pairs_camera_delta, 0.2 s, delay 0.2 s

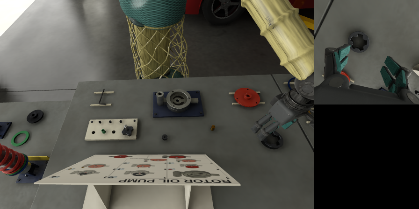R 390 80 584, 5 58 81, -92 34 -19, 92. Base. Camera 632, -6 -59 -81

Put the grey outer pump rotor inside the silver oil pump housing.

position x=+43 y=+16 z=+14 rotation rx=-0.4 ry=+0.6 rz=+0.2 | base forward=+0 left=+0 turn_left=+0.0
